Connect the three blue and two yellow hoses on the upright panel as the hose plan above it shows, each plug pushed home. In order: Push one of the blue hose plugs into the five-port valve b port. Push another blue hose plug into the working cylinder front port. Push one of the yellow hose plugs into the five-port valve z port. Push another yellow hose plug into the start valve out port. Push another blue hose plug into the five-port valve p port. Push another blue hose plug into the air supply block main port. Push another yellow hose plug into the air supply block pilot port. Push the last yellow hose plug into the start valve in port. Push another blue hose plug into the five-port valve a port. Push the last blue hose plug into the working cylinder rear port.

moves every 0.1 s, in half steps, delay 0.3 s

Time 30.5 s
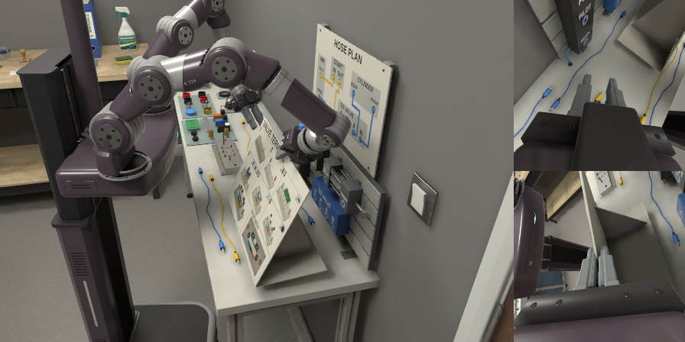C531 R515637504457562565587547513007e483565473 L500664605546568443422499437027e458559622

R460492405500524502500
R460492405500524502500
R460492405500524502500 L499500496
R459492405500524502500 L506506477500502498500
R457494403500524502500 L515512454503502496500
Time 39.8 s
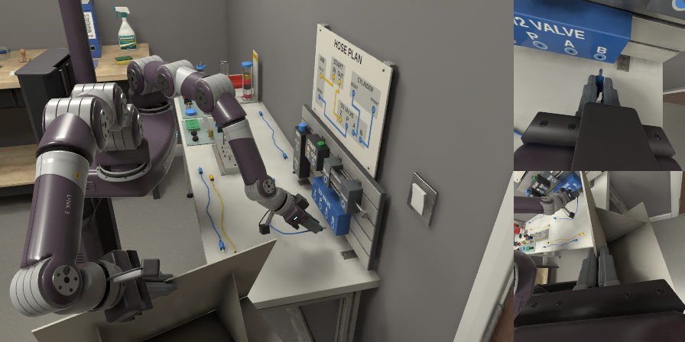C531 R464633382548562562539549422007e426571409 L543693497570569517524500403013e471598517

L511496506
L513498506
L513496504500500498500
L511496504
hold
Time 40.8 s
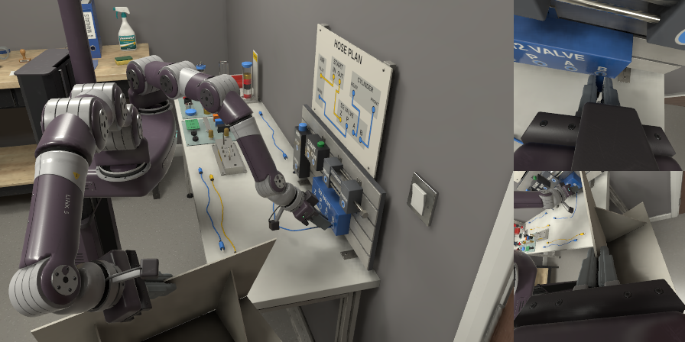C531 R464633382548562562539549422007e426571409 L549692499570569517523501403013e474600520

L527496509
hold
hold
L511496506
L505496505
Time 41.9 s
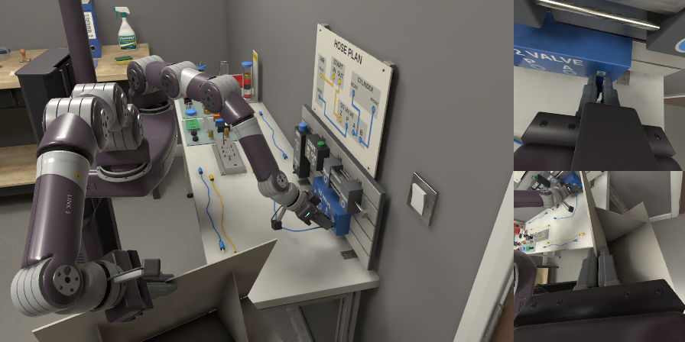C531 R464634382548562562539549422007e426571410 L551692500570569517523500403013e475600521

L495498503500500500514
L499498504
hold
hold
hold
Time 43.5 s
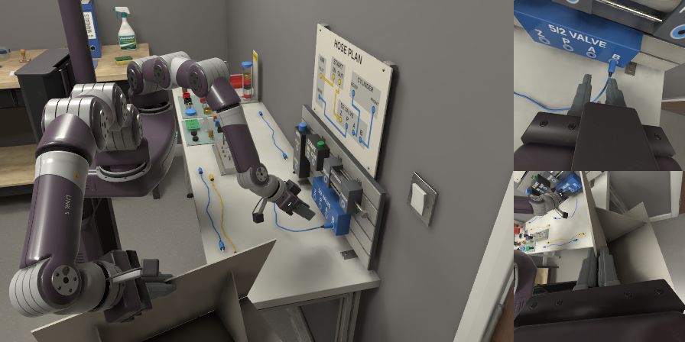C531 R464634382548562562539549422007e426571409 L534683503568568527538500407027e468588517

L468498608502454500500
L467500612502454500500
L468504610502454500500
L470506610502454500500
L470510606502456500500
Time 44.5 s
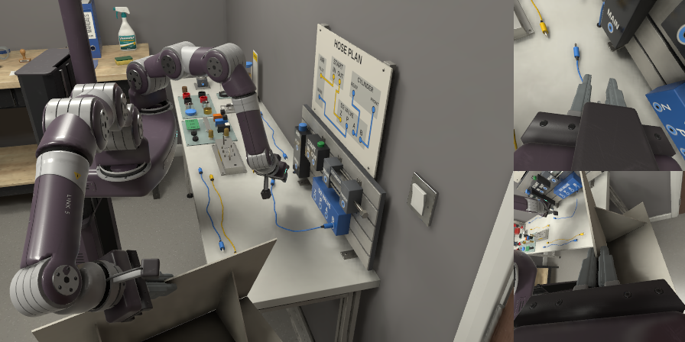C531 R464633382548562562539549422007e426571409 L517686557526569568593500464027e478582531

L486510552500478500500
L491504527
L494500509500496498500
hold
L500498502500500500500
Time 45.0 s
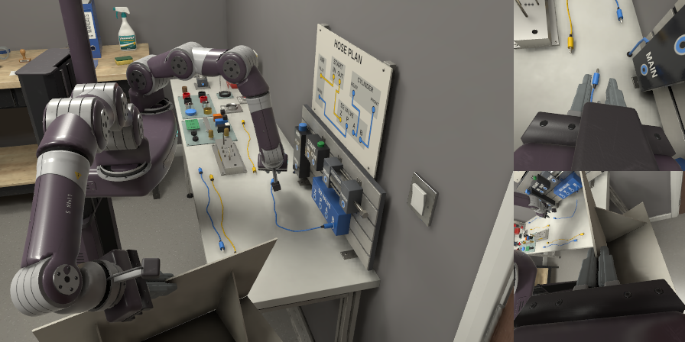C531 R464633382548562562539549422007e426571409 L513691576504568573600501493027e486587543

hold
hold
L496516509500504500500
L497532518500508500500
L498540522500508500500
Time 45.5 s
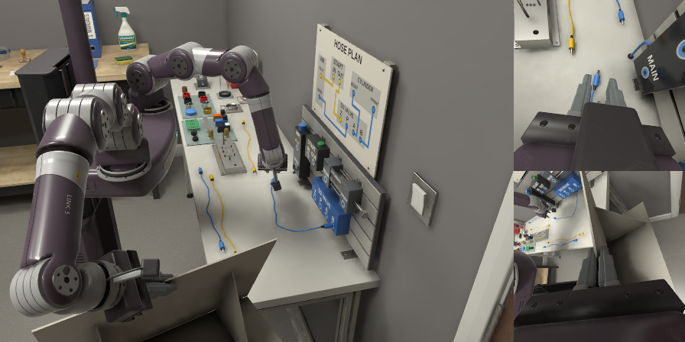C531 R464633382548562562539549422007e426571409 L513691576504568573600500494027e486587544

L498540520498506498500
L499538516498504498500
L498530510
L499516506
hold
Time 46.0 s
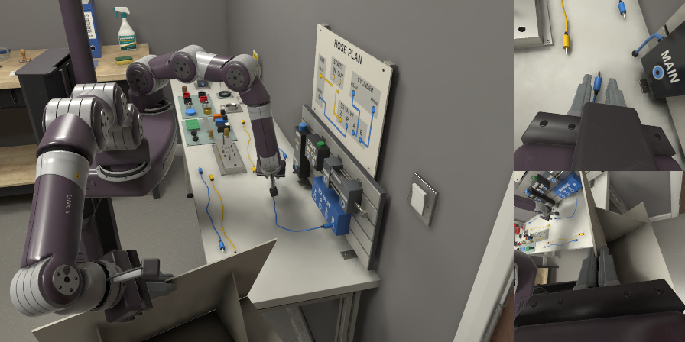C531 R464633382548562562539549422007e426571409 L512700581508568573599500489027e488594546

hold
hold
L497506504
L497514506502502500500
L499516506
L499514504500500500500
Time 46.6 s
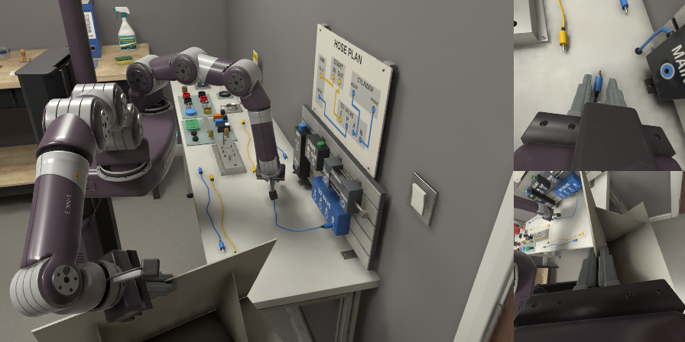C531 R464633382548562562539549422007e426571409 L513703581509568573599500488027e489598546

hold
hold
L498500502498500500473
hold
L498498502500500500500
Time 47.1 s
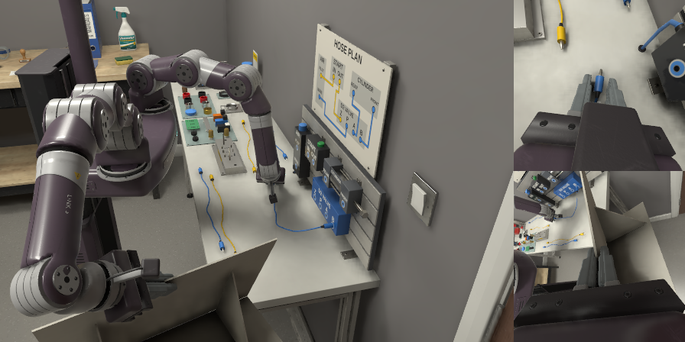C531 R464633382548562562539549422007e426571409 L513707582509568573599500488027e489601546

hold
hold
hold
L498476502
L498450500
L499426494
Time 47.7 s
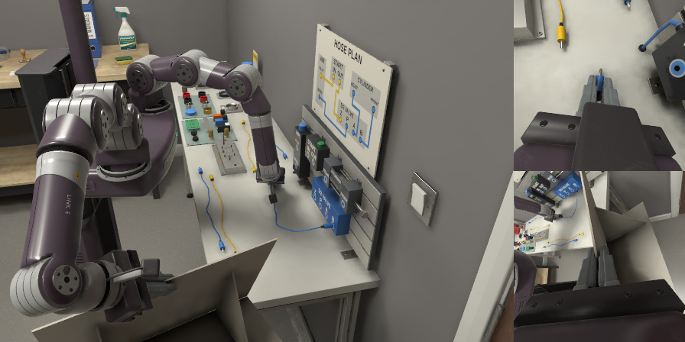C531 R464633382548562562539549422007e426571409 L512707582509568573599500488013e489601546

L501414482500502500500
L507426452500516500500
L512446423502532500500
L513462405502538500500
L517468397500536500500
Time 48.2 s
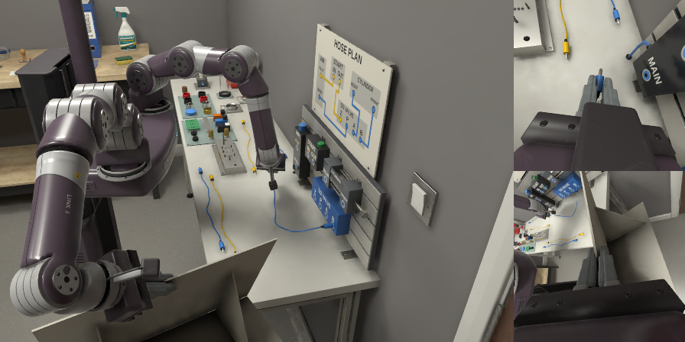C531 R464633382548562562539549422007e426571409 L513691578511569572599499485013e487588546

L519470398500536502500
L521472398498538502500
L525472399498538500500
L527470397498538500500
L527470397500536500500
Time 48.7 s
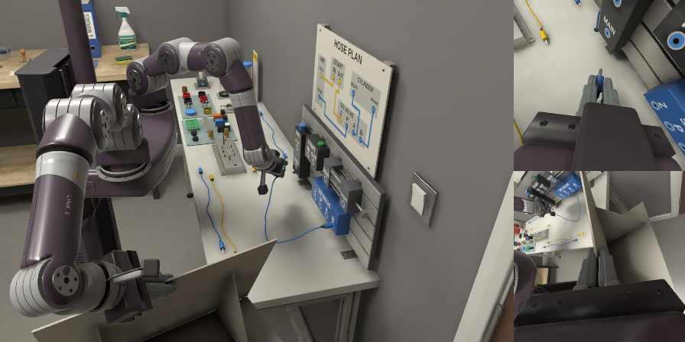C531 R464634382548562562538549422007e426571409 L518681552534568565588501453013e476579532

L529470398498536500500
L529472400498538500500
L529470400498538500500
L531470400498538500500
L533470398498538500500
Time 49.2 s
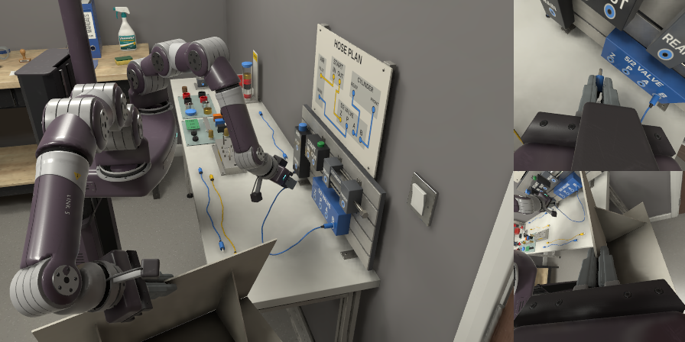C531 R464634382548562562539549422007e426571409 L525674524554569549567501426013e468576522

L535470399498538500500
L536470403498538498500
L540478418498534498500
L544486437498526500500
L544500469498516500500
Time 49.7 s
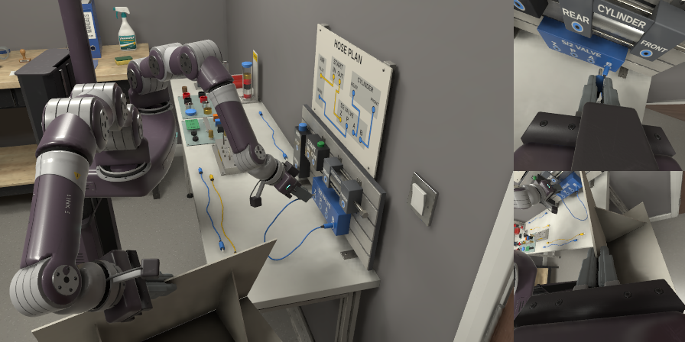C531 R464633382548562562538549421007e426571409 L534666496567569528538501408013e464576517

L539510499
L523508508
hold
hold
L497498504
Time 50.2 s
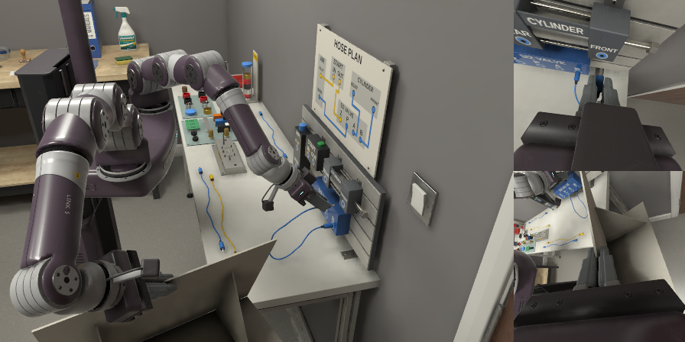C531 R464633382548562562538549422007e426571409 L545666485570569516523500403013e466583516

hold
hold
hold
hold
L497498504
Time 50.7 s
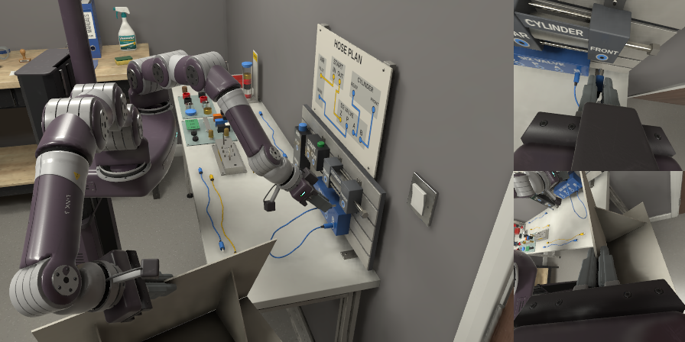C531 R464633382548562562539549422007e426571409 L545666485571569516523500403013e467584517

hold
hold
L509496506
L519494510500498500500
L519494510
L515496507
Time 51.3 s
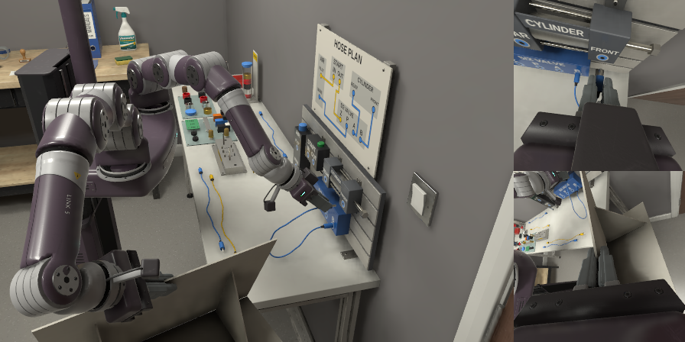C531 R464633382548562562539549422007e426571409 L546666485571569516523500403013e467584517

L513496506
L511496506500500498500
L511498506
L513498508
hold
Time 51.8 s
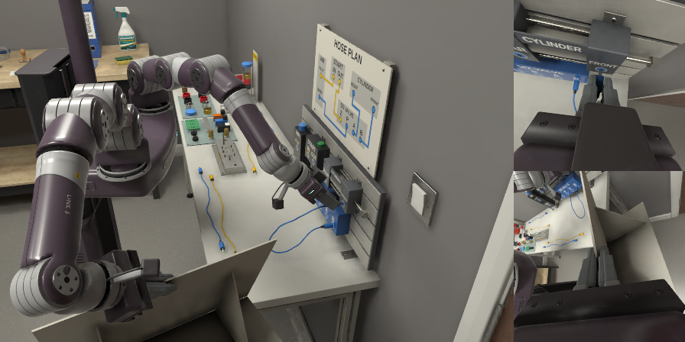C531 R464633382548562562539549422007e426571409 L551666487570569517523500403013e469586518

hold
L503496505
hold
L505496505
L511496508
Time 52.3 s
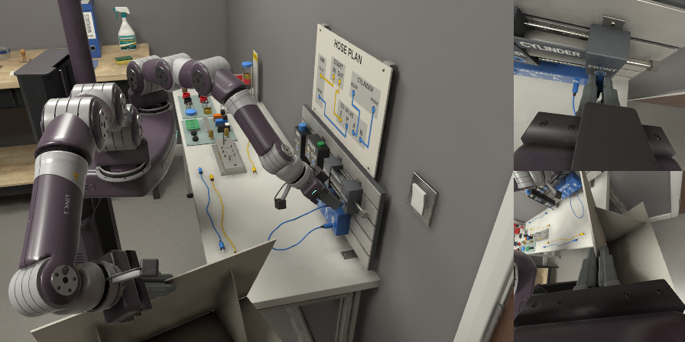C531 R464633382548562562539549422007e426571409 L552666487570569517523500403013e470587518

L519496510
L524496511
L528496511
L524496511
hold
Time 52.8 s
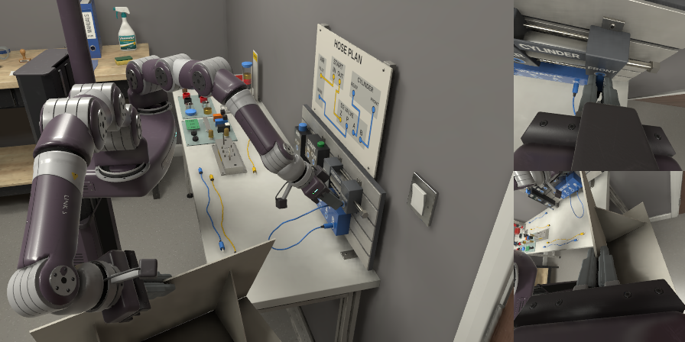C531 R463633382548562562539548422007e426571409 L553666487570570517523500403013e471588519

hold
hold
L511496506
L505496505
L497496504
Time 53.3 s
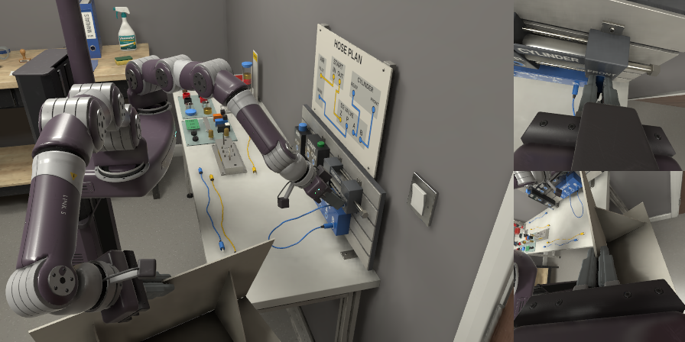C531 R463633382548562562539548422007e426571409 L554666487569570517523500403013e472589519

L493498503
L493498503
hold
hold
L495496503500500500514
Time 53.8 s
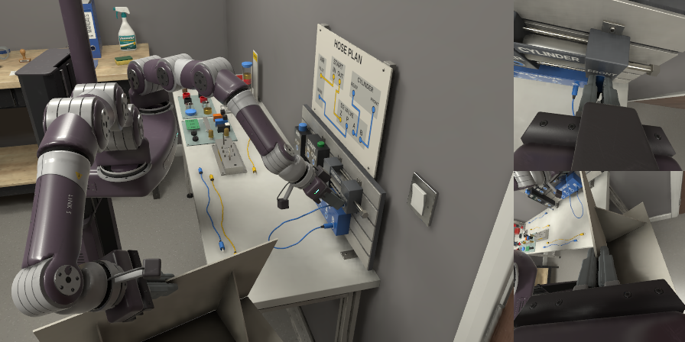C531 R464634382548562562539549422007e426571410 L554666487571569517523500403013e471588519

L497496504
hold
L499498504
hold
hold
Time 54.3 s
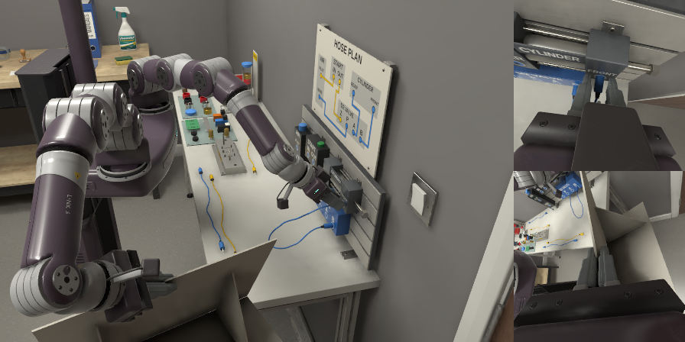C531 R464633382548562562539549422007e426571409 L554665488571568517523500403027e471588519

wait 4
L496496501
hold
hold
hold
L478480498
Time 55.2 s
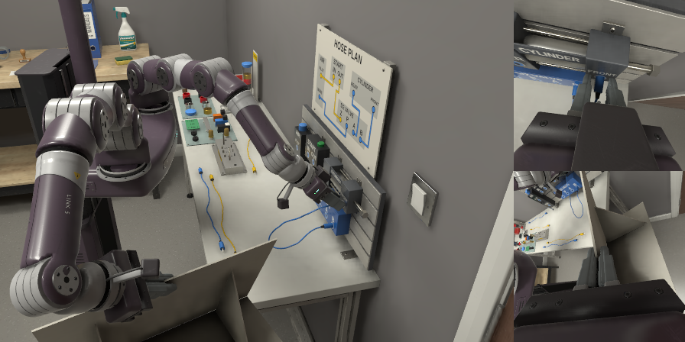C531 R464633382548562562539549422007e426571409 L554666488571569517523500403027e471588519

L458464494
L436454496500508500500
L421458508500518500500
L424466539500528500500
L436482572502532500500
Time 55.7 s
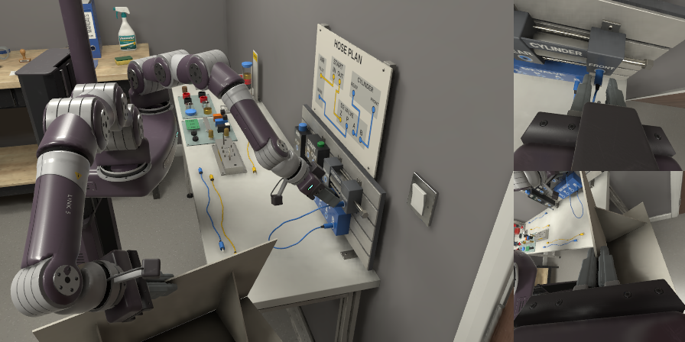C531 R464634382548562562539549422007e426571409 L548661486571568516522500403027e468583518

L450492593502536500500
L461498603502536502500
L466502606502534502500
L468502606500534502500
L468502606500534502500
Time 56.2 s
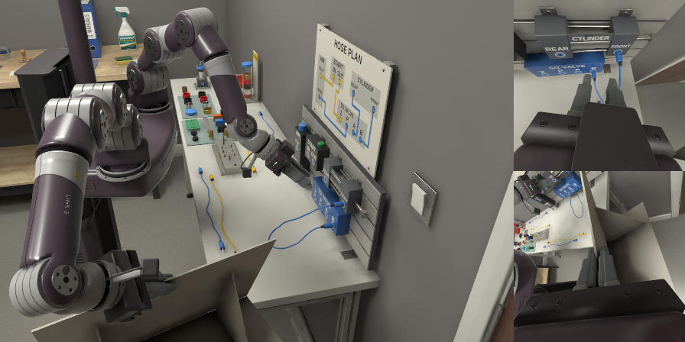C531 R464633382548562562539549422007e426571409 L532655501574567495493500400027e461559529

L468502608502534500500
L468502608502534500500
Re500506498 L470500606500532500500e519486595
L468502606500534502500
L468504606500534502500
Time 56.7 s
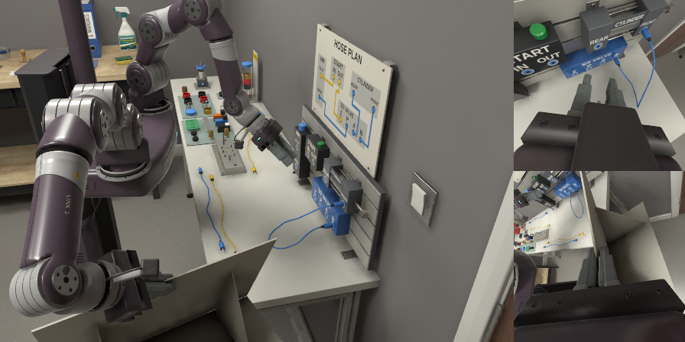C531 R464633382548562562539549422007e426571409 L524655529568568473462501407027e462551552

L468512608502534500500
L466520606502534500500
L467532602500536500500
L466542597500536500500
L467552593502534500500
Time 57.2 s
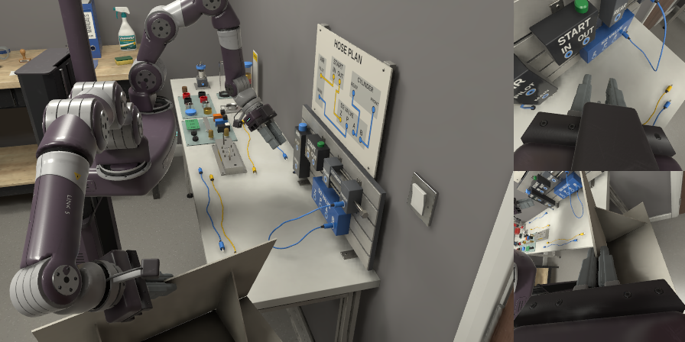C531 R464633382548562562539549422007e426572409 L516656556556568453435500424027e466549579

L467558592502534500500
L467560592502534500500
L467562592502534500500
L465562591502534500500
L465562593500534500500
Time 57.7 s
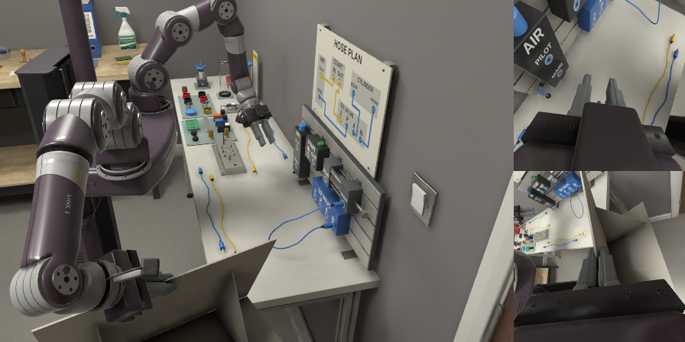C531 R464633382548562562539549422007e426572409 L507669580537568437414500449027e470561606

L465560591502534500500
L466558587502532500500
L473548570502526500500
L481534549502518500500
L491518527
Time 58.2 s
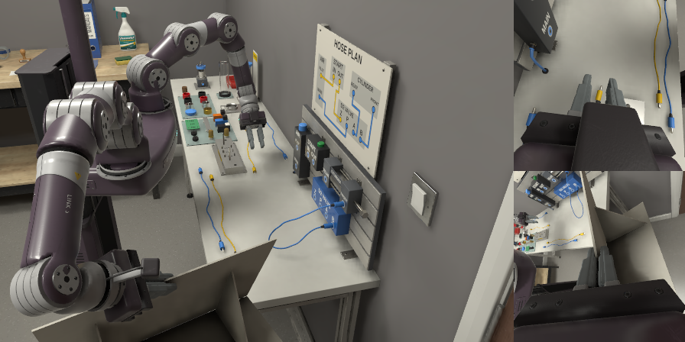C531 R464633382548562562539549422007e426572409 L498685604516567428402500479027e469581625

hold
L500500502
hold
hold
hold
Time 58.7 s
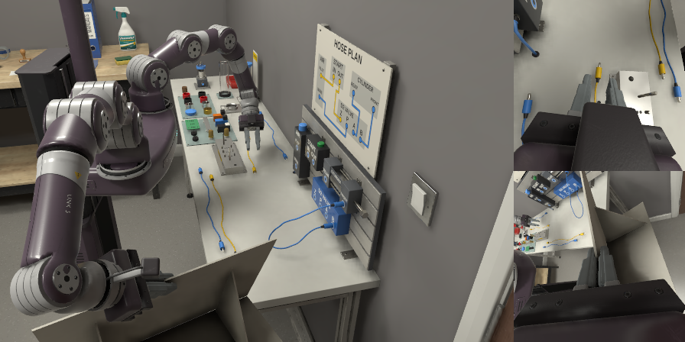C531 R464633382548562562539548421007e426572409 L495691613508568427401500490027e468592631

L500500500
L502500500
hold
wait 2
L497514483
L498528465
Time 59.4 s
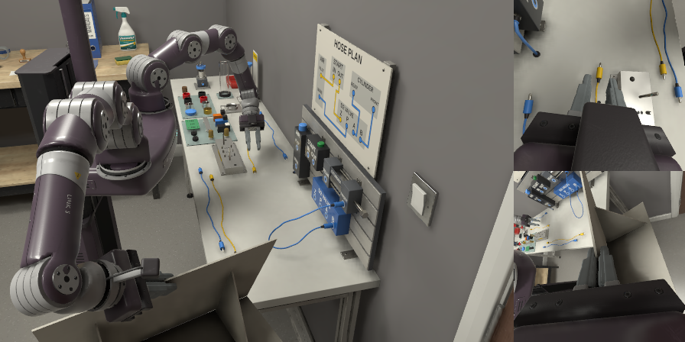C531 R464633382548562562539549422007e426572409 L496691613508568427401500490027e468592631

L499538459
L499540463
L498538475
L499534486
L499518496
hold
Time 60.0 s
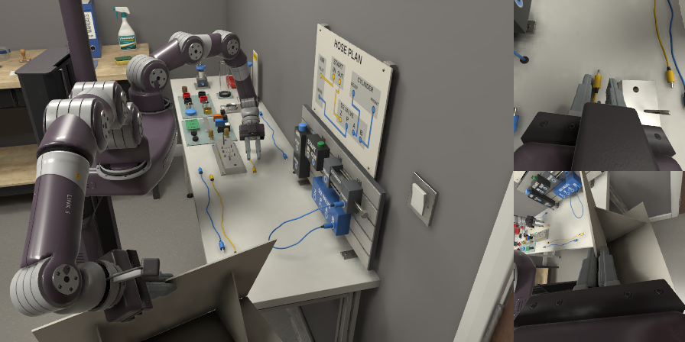C531 R464633382548562562539549422007e426572409 L496699605508568427401500490027e471596628

L498500502
hold
hold
hold
L500506502500498500500
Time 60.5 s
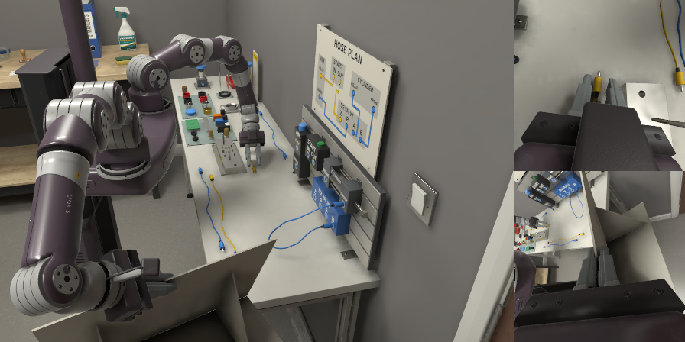C531 R464633382548562562539549421007e426572409 L496703603508568427401500490027e472600628

L500514502500496500500
L500514502
L500512500
hold
L498502502
L498498502500498500473
